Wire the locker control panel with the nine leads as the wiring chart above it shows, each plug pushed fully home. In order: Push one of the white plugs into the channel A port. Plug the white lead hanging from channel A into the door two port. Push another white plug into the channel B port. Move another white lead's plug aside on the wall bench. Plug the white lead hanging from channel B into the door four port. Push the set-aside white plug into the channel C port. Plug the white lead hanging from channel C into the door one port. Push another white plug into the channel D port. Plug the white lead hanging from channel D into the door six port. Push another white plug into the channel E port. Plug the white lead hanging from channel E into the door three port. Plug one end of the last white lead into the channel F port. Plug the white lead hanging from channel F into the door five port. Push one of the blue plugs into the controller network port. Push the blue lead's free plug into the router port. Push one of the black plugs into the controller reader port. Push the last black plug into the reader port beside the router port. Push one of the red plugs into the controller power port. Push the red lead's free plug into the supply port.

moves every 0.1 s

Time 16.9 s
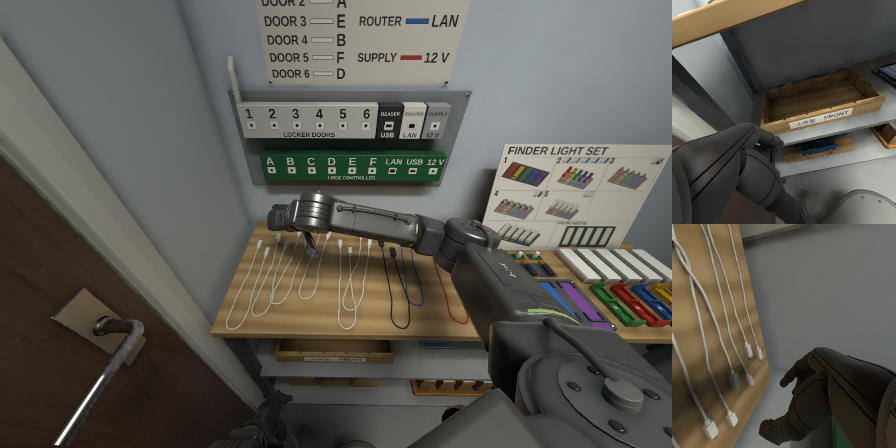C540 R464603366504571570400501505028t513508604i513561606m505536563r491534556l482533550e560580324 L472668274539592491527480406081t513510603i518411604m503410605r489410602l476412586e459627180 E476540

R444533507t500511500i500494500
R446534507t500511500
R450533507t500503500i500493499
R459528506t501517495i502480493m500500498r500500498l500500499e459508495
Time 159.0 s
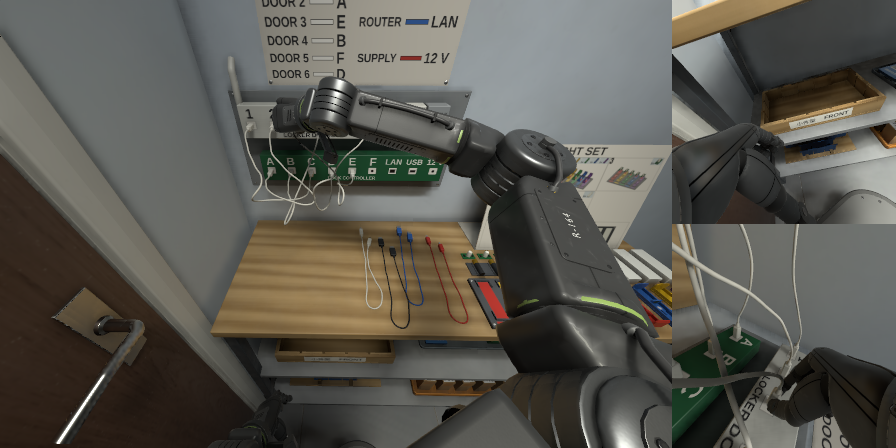C540 R474544388502533595400500502002t515528604i514548605m506538553r491536547l482535542e566541325 L472668274539592491527480406081t513510603i518411604m503410605r489410602l476412586e459627181 E476540

R500502499518500500500
hold
hold
hold
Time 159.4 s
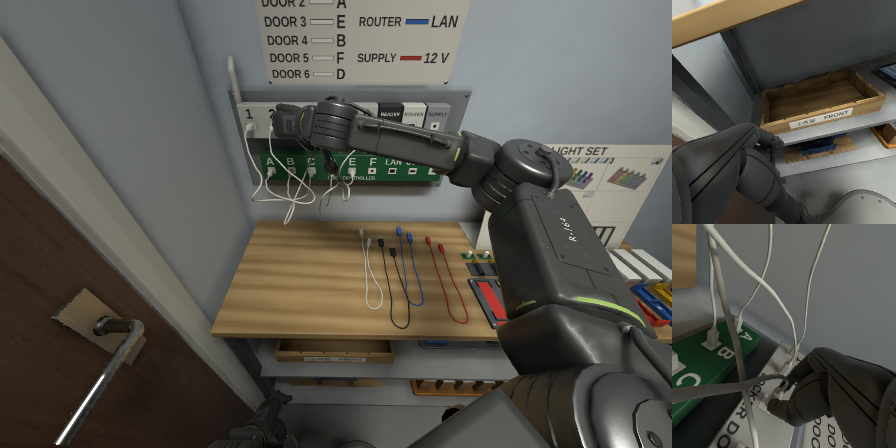C540 R474544387502521598400500502002t515528604i514548605m506538553r491536547l482535542e567545325 L472668274539592491527480406081t513510603i518411604m503410605r489410602l476412586e459627181 E476540

hold
Rt499510497
hold
Rt499518493i503482493r500500501l500500501
R501500501t501527487i505473486m500500501
R501501502t502530485i506471483
R502502504t502530484i505469482m499500500
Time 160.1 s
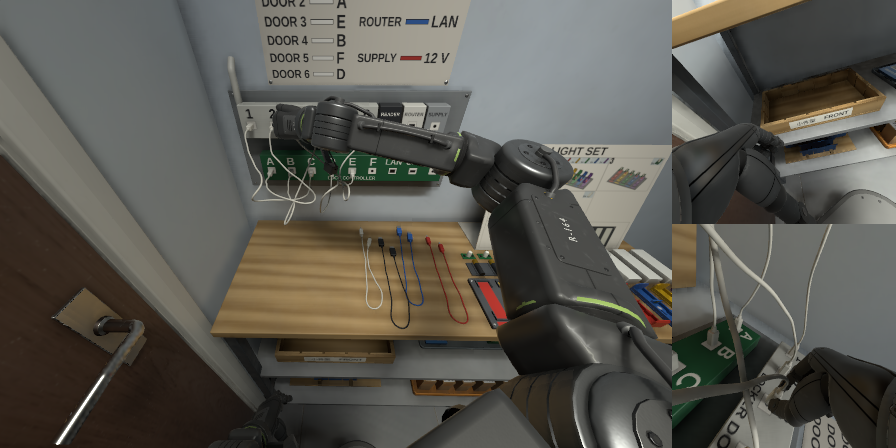C540 R474544387502521598400500502001t515529604i514547606m506537554r491536548l481535543e567545325 L472668274539592491527480406081t513510603i518411604m503410605r489410602l476412586e459627181 E476540

R502502507m500500499r500500499
R503503509i506470482l501500499
R503503512
R504504513
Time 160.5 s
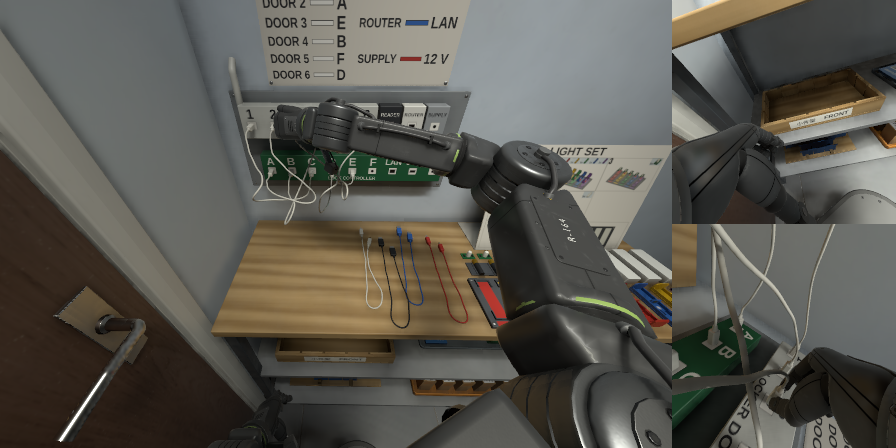C540 R475545389502521598400500502000t515530603i514548606m506538553r491536547l482535543e567546326 L472668275539592492527480406081t513510603i518411604m503410605r489410602l476412586e459627181 E476540

R504505515t501528486i506469482
R504505515
R503505514
R503504513
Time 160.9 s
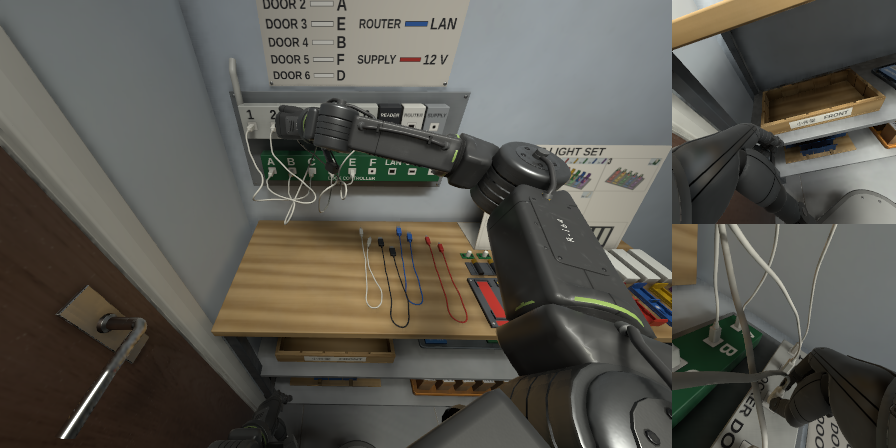C540 R475545391501520598400500501000t514530603i514548606m506537553r491536547l482535542e567546326 L472668275539592492527480406081t513510603i518411604m503410605r489410602l476412586e459628182 E476540

R502504514
hold
R502504513
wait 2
R502503510t501515494i503483493
R501502507t500501500i500499500
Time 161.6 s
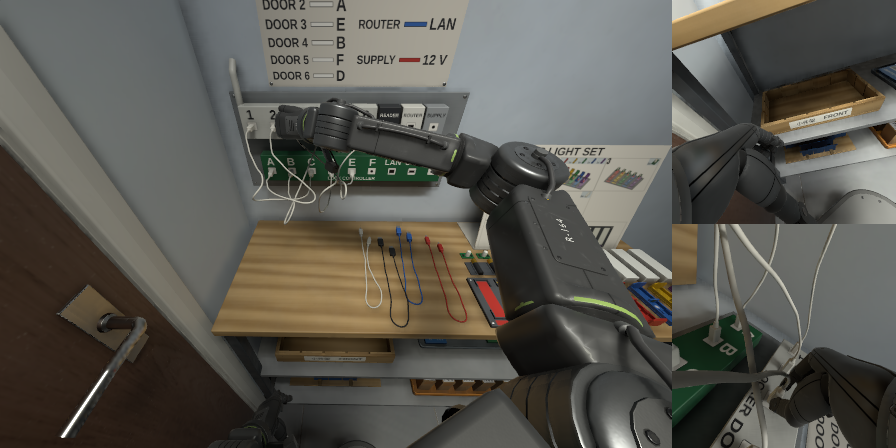C540 R475545391501520598400500501000t514530603i514548606m506537553r491536547l482535542e567546327 L472668275539592492527480406081t513510603i518411604m503410605r489410602l476412586e459628182 E476540

R500501503t500499500i500501500
R500501500t500499500i499502500
R500499495t500499499i499501499
R500496491t500498500i499502500
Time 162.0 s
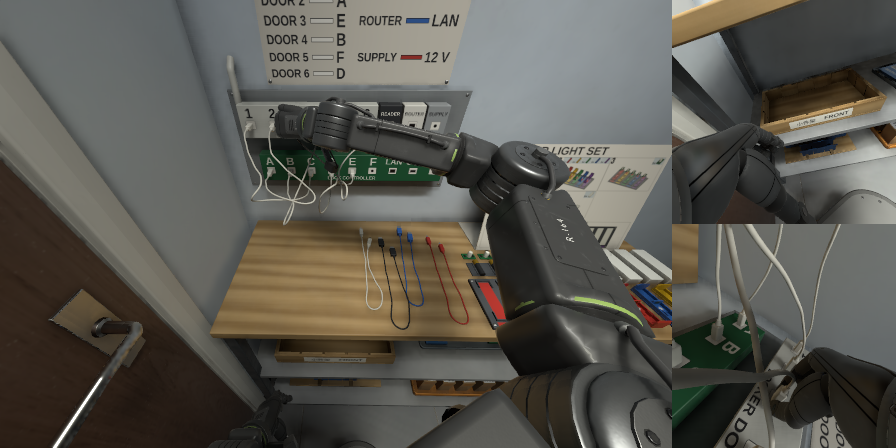C540 R475545390502521598400500502004t514527604i513551606m506537553r491536547l482535542e567546324 L472668274539592491527480406081t513510603i518411604m503410605r489410602l476412586e459627180 E476540

R501487483t499493500i499507499m500500503r500500502l500499503
R506480478499500500500m500499504r500499503
R521479476495500500500t499496501i500504500m499499507r500498506l501498505
R538483479489500500500i500501500r500499504l500499502
